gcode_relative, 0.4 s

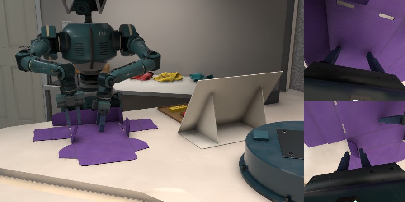R 612 -131 80, 7 9 -99, -1 100 9, 30. L 506 -15 16, 0 -17 -98, 100 1 0, 80. Base. Camera 2005 -180 542, -93 25 -27, 26 96 -1

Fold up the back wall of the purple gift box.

T1 G91 G1 X2.5 Y-25.8 Z16.0 A-3.7 B-1.6 C0.0 S51.3
T2 G91 G1 X0.0 Y0.0 Z0.0 A0.0 B0.0 C0.0 S79.8
